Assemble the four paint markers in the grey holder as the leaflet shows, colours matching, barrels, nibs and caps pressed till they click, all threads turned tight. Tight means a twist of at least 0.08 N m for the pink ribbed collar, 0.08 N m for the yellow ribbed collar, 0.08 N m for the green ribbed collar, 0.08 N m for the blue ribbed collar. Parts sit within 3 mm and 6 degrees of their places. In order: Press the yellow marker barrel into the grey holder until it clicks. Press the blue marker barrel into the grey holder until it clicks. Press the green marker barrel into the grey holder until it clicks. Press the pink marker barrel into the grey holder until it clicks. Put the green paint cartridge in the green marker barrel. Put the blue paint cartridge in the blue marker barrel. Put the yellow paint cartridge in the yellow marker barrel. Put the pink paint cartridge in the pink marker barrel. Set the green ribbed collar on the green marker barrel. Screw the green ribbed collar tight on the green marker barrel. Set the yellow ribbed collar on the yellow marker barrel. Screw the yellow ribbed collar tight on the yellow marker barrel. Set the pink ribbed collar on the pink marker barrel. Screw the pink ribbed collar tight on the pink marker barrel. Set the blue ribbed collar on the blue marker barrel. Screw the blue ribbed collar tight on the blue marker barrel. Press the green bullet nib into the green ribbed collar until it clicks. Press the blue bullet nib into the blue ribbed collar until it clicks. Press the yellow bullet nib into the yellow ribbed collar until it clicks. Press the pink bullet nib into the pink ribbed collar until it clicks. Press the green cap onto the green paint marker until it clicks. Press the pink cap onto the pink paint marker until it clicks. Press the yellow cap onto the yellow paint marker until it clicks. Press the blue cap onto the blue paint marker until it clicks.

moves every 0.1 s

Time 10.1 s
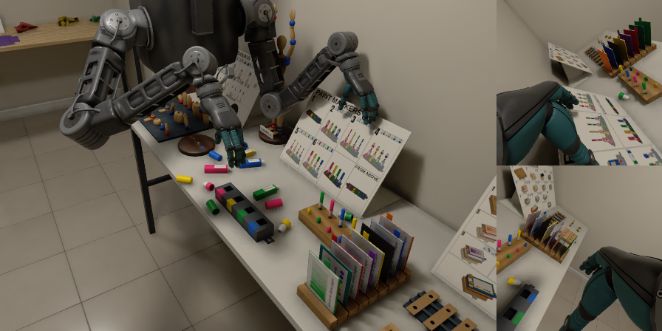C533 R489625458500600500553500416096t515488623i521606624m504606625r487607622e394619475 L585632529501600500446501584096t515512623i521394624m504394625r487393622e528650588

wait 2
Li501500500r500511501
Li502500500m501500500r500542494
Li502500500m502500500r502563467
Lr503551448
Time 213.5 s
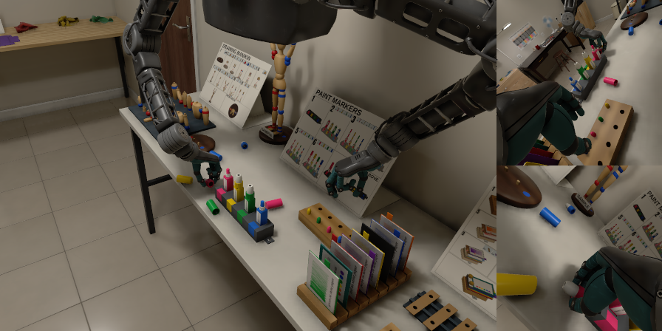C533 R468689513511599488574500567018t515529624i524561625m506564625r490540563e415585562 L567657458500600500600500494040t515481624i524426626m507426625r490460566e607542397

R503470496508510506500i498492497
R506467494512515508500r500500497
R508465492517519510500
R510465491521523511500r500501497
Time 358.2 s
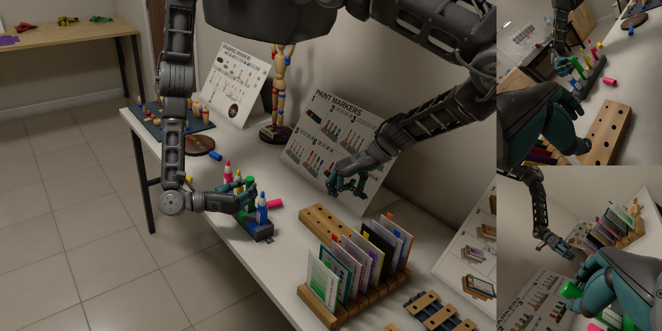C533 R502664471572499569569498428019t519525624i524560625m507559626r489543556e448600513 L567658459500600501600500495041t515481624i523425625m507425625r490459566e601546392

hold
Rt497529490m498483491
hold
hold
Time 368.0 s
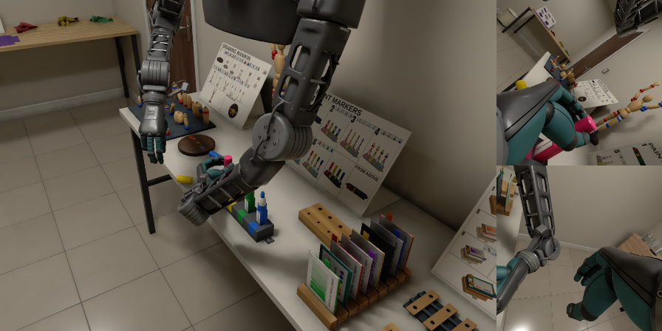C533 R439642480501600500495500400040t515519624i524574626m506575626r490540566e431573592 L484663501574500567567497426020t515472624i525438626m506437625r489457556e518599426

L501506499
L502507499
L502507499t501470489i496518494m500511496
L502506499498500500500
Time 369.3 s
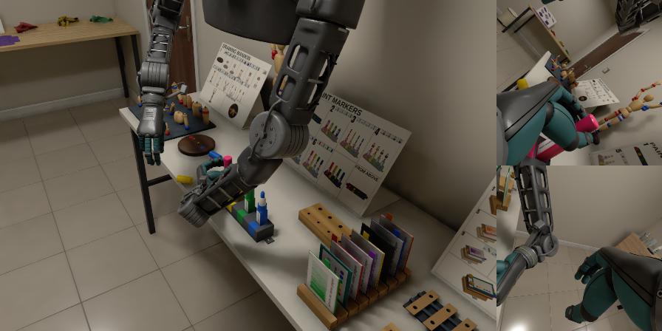C533 R437644482499600499494499400049t515515625i524579626m506580626r490540566e432571594 L484665501574500567567497426023t520474625i525436626m507436626r489457556e517599428

R498525530500504505500 L496500496t497509499i500487499m500489500r500502504
R501530536500504506500 L491500491t496508500i499490500m499492500r501503506
R505535541501505507500 L486499486499500501500t497503500i499494500r501503507
R509539545501506508500 L485498481498500502500r500501506
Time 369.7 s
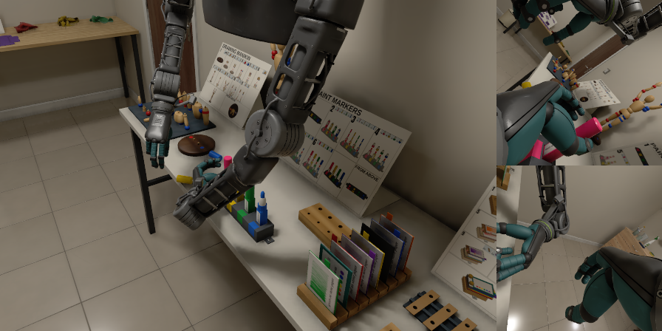C533 R436658498490599501486499401050t515514624i524579626m506580626r490540566e444566601 L480664497574501567567497426042t516483625i524425626m506426625r490460562e514598428

R513540545501506508500 L490496474495499506500t499498500i500501500r500500504
R515539542501506508500 L498494469491498509500
R516535533501505507500 L508491462488497511500
R515530527502504505500 L516488459487497513500
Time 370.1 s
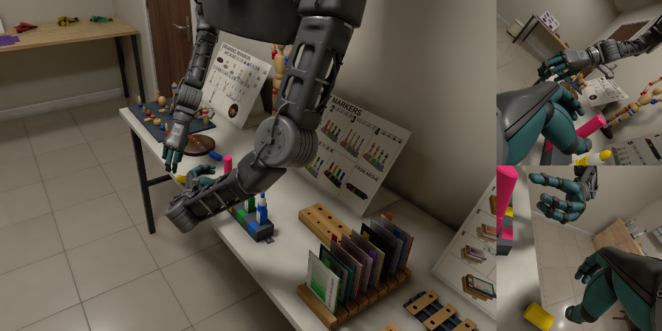C533 R442675516479598503478499402050t515514624i524579626m506580626r490540566e473565602 L479662484571519568569497428040t515481625i524425626m506426625r490460565e522595411

R512524519501503504500 L523486457486497514500
R512520513501503503500 L528484456485497515500
R509516507 L532484456485497515500
R504512503 L533484456485497514500e555465465
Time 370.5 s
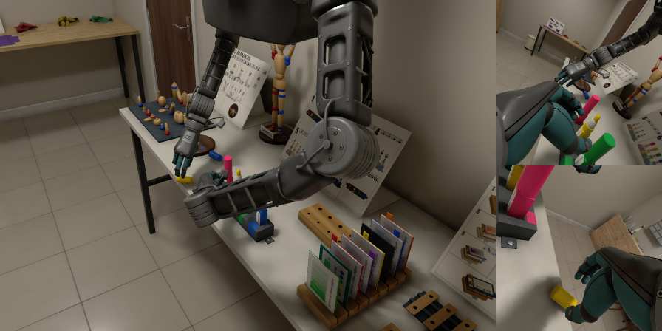C533 R447684522475597506474499403050t515514624i524579626m506580626r490540566e488567595 L490657464560549563574497432040t515481625i524425626m506426625r490460566e544583388

R499506501 L534483458485497514500
L536484460485497514500
L537485460484497514500
L538485460484497514500
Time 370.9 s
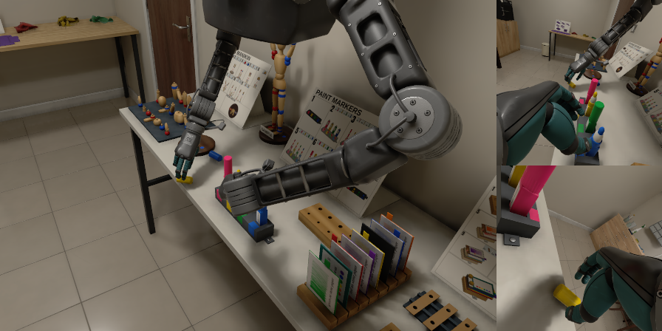C533 R447685523475597506474499403050t515514624i524579626m506580626r490540566e489568594 L505651446543575551578498437040t515481625i524425626m506426625r490460566e568564377

L539485461484498513500
L539486461484498513500
L538486463483497513500
L538487464483497512500
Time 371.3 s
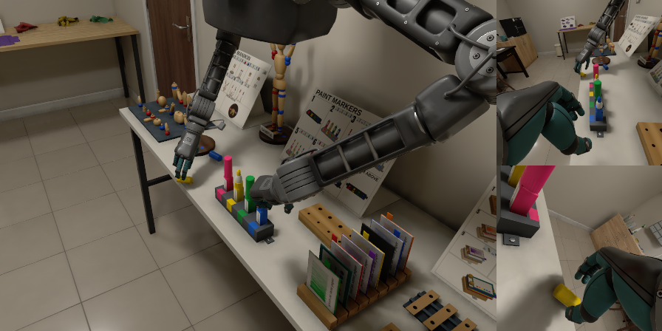C533 R447685523475597506474499403050t515514624i524579626m506580626r490540566e489568594 L521645428524592531581499441040t515481625i524425626m506426625r490460566e588540378

L535488468484497512500
L531490473486497511500
L525492479488498509500
L519495483489499507500
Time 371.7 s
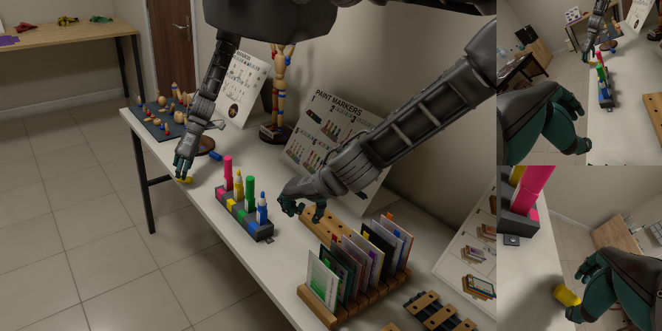C533 R447685523475597506474499403050t515514624i524579626m506580626r490540566e489568594 L533641415507599511583500445040t515481625i524426626m506426625r490460566e597520383

L512497489491499506500
L508498494493499505500
L504499497
hold
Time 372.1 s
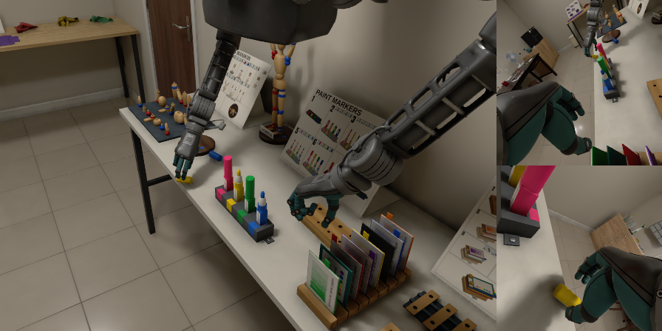C533 R447685523475597506474499403050t515514624i524579626m506580626r490540566e489568594 L537640411500600501584501446040t515481625i524426626m506426625r490460566e601515387

hold
hold
R500504500t500506500i500495500m500495500
R500509500m500494500
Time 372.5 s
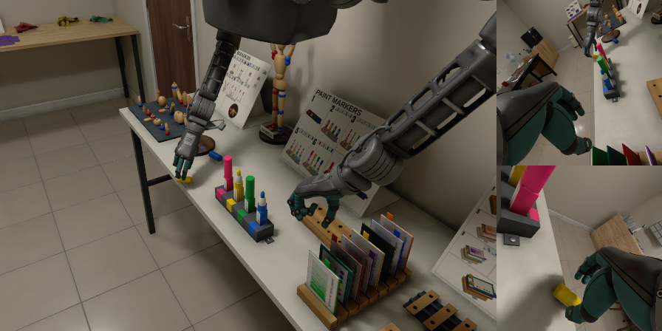C533 R447686523475597506474499403048t515515624i524578626m506579626r490540566e489569593 L537640411500600501584501446040t515481625i524426626m506426625r490460566e601515387

R500512500t500506500i500494500m500494500 L500500500499500500500
R500513500t500504500i500494500m500494500
R500513500t500504500i500494500m500494500
R501511500t500504500i500494500m500494500
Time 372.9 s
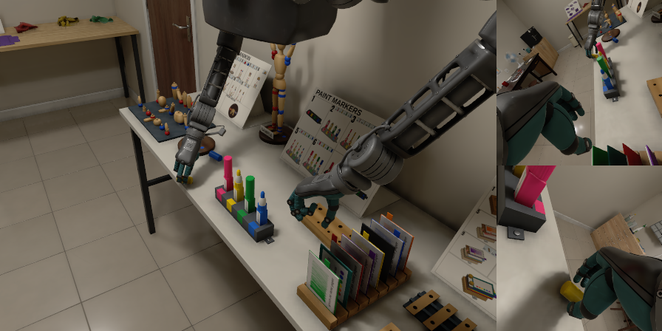C533 R447692523475597506474499403033t515522624i524570626m506570626r490540566e490572590 L537640411500600500584500446040t515481625i524426626m506426625r490460566e600515387

R500506500t500504500i500494500m500494500
Rt499504500i500493500m500494500
Rt499505500i500493500m500494500
Rt499500500i500493500m500494500
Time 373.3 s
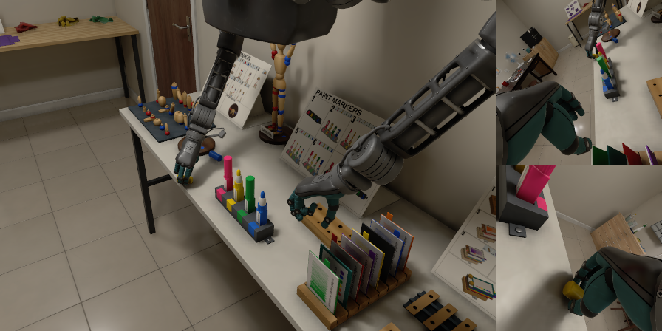C533 R447693523475597506474499403023t515525625i524563626m506564626r490540566e490573589 L537640411500600500584500446040t515481625i524426626m506426625r490460566e600515387

Rt501507498i499496498m500497498
Rt502519495i499493497m500493496r500500497
Rt504530490i498490495m499490494
R500499500t503530489i498487495m499488494r500500497
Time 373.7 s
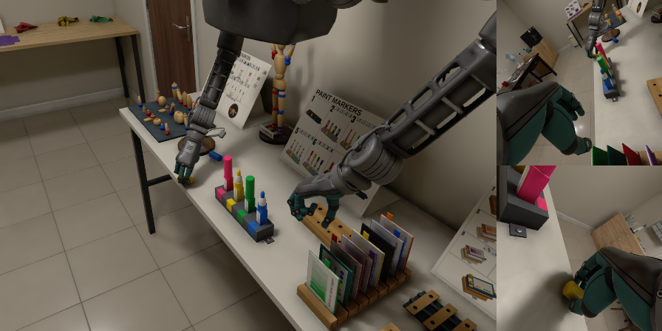C533 R447693523475597506474499403020t515527624i524562625m506562625r490541564e490573589 L537640411500600500584500446040t515481625i524426626m506426625r490460566e600515387

R500493500i498485495m499486494r500500497
R500487500r500500497
R498483498500499500500t503528490r500500497
R496480494500497499500r500500497
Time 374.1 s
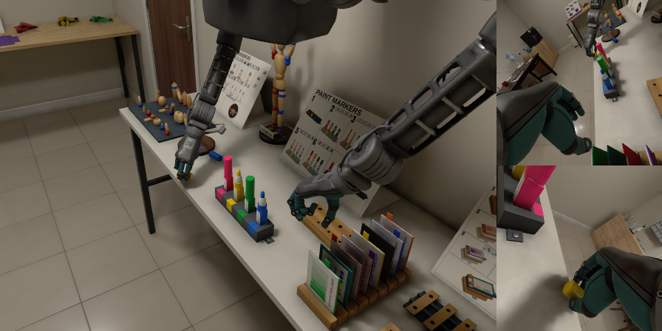C533 R447688522475597506475499403019t515528624i525562626m506562625r490541560e489570592 L537640411500600500584500446040t515481625i524426626m506426625r490460566e600515387

R498475488500494498500
R501470482499491497500r500501497 L500500500
R509465477499488495500
R515460473499486492500
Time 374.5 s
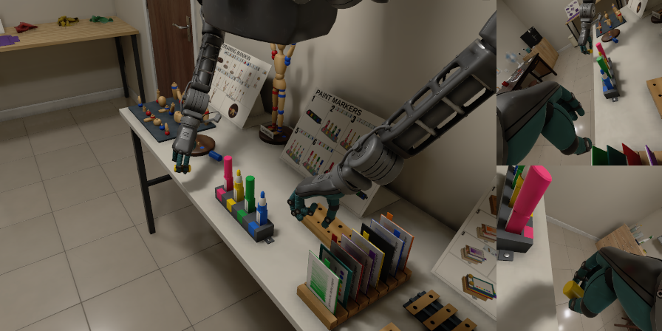C533 R448675515479598502488499401019t515527624i525562626m506562625r490541557e470565602 L537640411500600500584500446040t515481625i524426626m506426625r490460566e601515387

R521458470499485487500i496485494r500501499
R525459469500485483500
R527463471502485480500
R527468474503486478500
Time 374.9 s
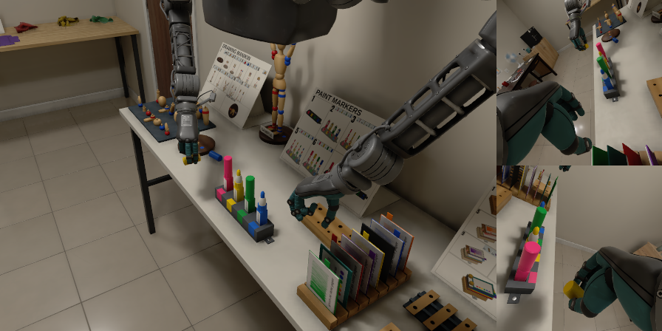C533 R460658502502600500510500401019t515527624i523562626m506562625r490542556e435563601 L537640411500600500584500446040t515481625i524426626m506426625r490460566e601515387

R524472477504488477500
R523476479505490476500
R523480479506491475500
R523483479507491474500e482520469
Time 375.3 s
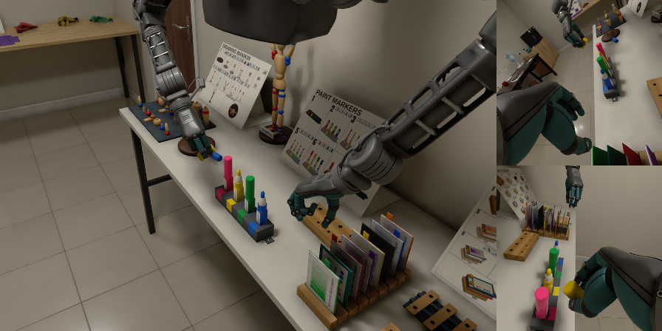C533 R472647493535593511527501404019t515527624i523562626m506562625r490542556e416567588 L537640411500600500584500446040t515481625i524426626m506426625r490460566e601515387

R524486479509492472500
R526490480511492468500
R526494481513492466500
R524502485514493467500
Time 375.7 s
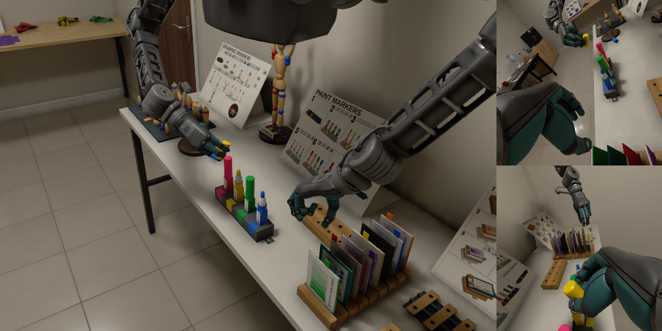C533 R484641487570565531540501408019t515527624i523562626m506562625r490542556e415579574 L537640411500600500584500446040t515481625i524426626m506426625r490460566e601515387

R521510491514494470500
R516516498511496476500
R511519503508498483500
R506518505505499490500
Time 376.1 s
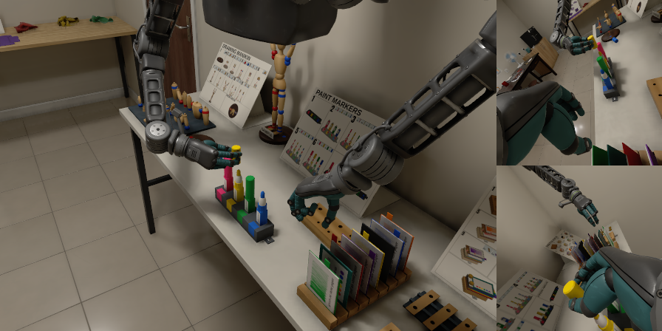C533 R492646486585529544547500411019t515527624i523562626m506562625r490542556e423591562 L537640411500600500584500446040t515481625i524426626m506426625r490460566e601515387

R502514503503499496500
R500508501
R500503500
hold
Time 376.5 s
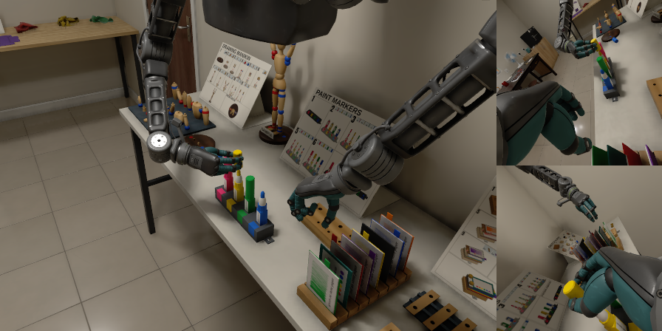C533 R493650486585525546547500412019t515527624i523562626m506562625r490542556e425592560 L537640411500600500584500446040t515481625i524426626m506426625r490460566e601515387

hold
R500500499499500501500t502529490m500487495r499501500
R500501499499500502500
R500502498499500504500
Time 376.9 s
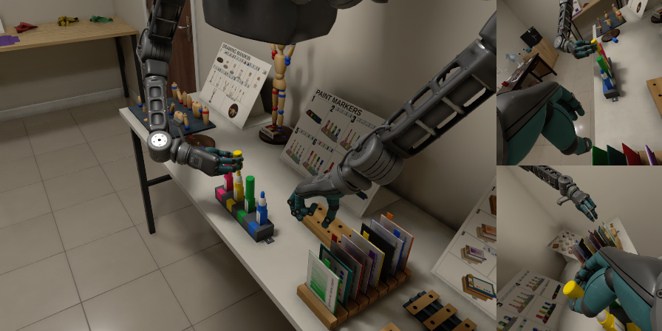C533 R493650486585527546547500412019t515527624i523562625m506562626r489543556e425592560 L537640411500600500584500446040t515481625i524426626m506426625r490460566e601515387

R501502498498500504500
R501502499498500503500
R501503500499500503500
R500507500
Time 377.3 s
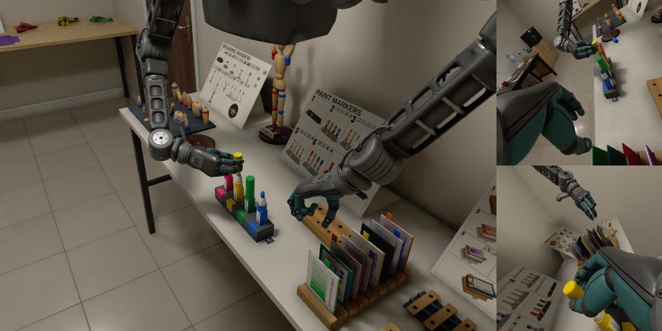C533 R493652486583533545547501412019t515527624i523562625m507562626r489543556e425592560 L537640411500600500584500446040t515481625i524426626m506426625r490460566e601515387

R500511499
R500513499
R500515500
R500514500
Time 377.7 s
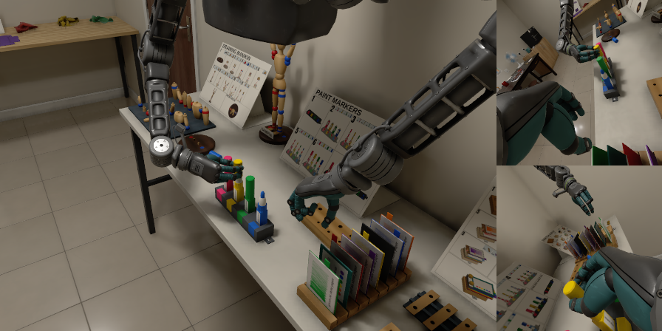C533 R493658486583533545547501412019t514527624i523562625m507562626r489543556e427594558 L537640411500600500584500446040t515481625i524426626m506426625r490460566e601515387

R501512500
R500510500
R500508500
R499507500
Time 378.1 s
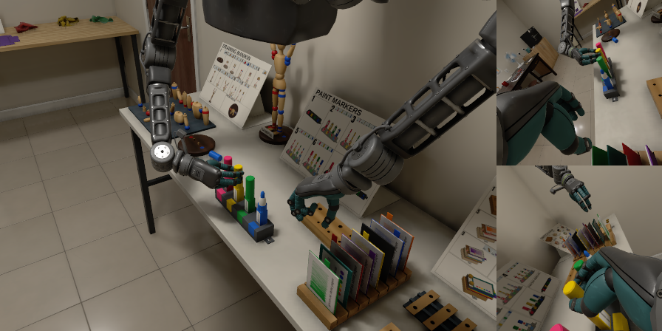C533 R493662485583533545547501412019t514527624i523562625m507562626r489543556e429595556 L537640411500600500584500446040t515481625i524426626m506426625r490460566e601515387

R499506501500500501500
R500505501
R499506501
R499507501500500501500
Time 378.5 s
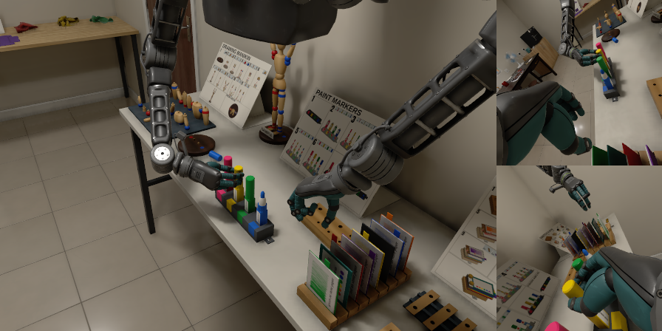C533 R493663485583533545547501412019t517528624i523562626m507562626r489543556e429596555 L537640411500600500584500446040t515481625i524426626m506426625r490460566e601515387

R499507501
R499506502
hold
hold
R499502500t499515496i499492498m499493498
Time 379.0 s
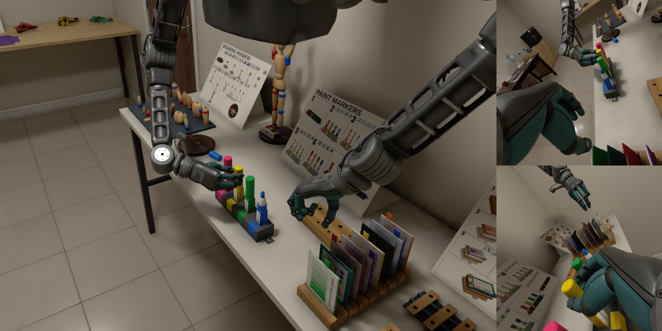C533 R493663485583533545548500412019t518528624i523562626m507562626r489543556e429596555 L537640411500600500584500446040t515481625i524426626m506426625r490460566e601515387

R499500499500500500500t500499500i500499500m500499500
Rt500498500i500502500m500502500
R499500499t500496500i500504500m500504500
R495498497t499492499i500512499m500512499r500499502
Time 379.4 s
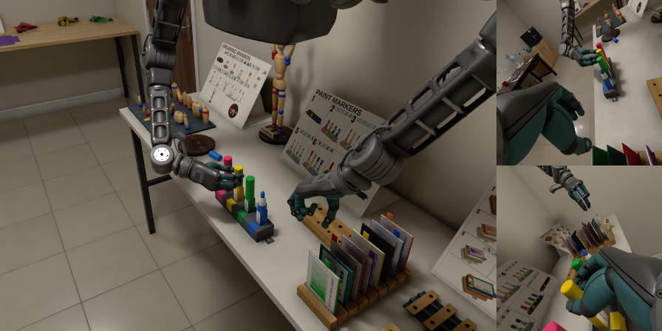C533 R492663485583533545548500412027t518523625i523565626m507565626r489543556e429596555 L537640411500600500584500446040t515481625i524426626m506426625r490460566e601515387

R489496494t498486499i500516499m500516499r500499505
R482494490499501501500t498491500i500512500
R478493490499502502500t498496500r501499505
R476493495497505506500m499501500r501499505
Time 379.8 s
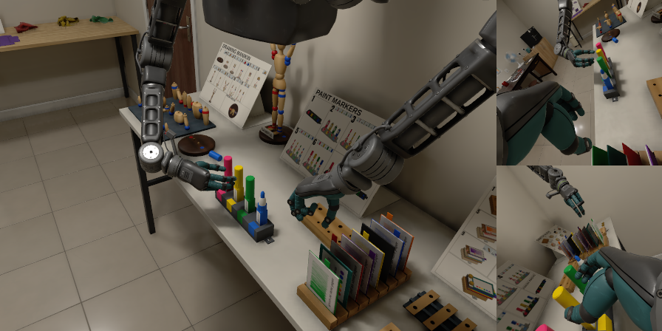C533 R484661481583536542545500411051t516513624i524580626m507580625r490542562e426595554 L537640411500600500584500446040t515481625i524426626m506426625r490460566e601515387

R476495504495507510500t499501500r500499504
R478498518494510514500r500499503
R482500529494513517500e488470550
R486501540494515519500
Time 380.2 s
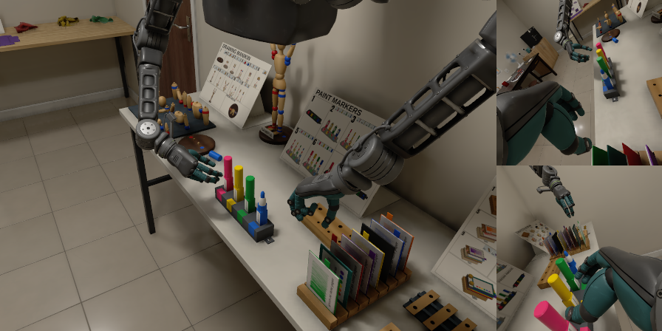C533 R475661489578558525529501404050t515514624i524580626m506579625r490540566e421586570 L537640411500600500584500446040t515481625i524426626m506426625r490460566e601515387

R488503547494516521500
R492505551495517522500
R495506551496517522500
R497506548498516521500
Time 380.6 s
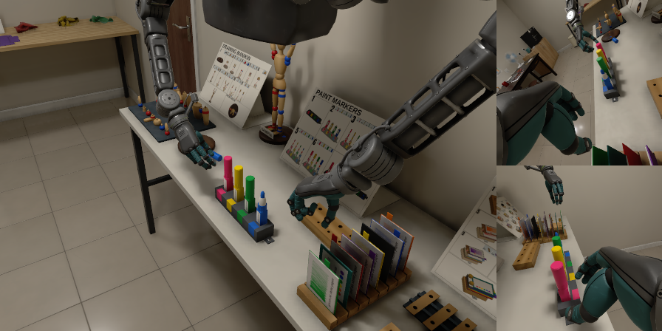C533 R471664510558581502504500400050t515514624i524580626m506579625r490540566e420565592 L537640411500600500584500446040t515481625i524426626m506426625r490460566e601515387

R499506543499516519500
R500507543500517519500e498476512
R501510547503518521500e502484509
R500512549505519522500
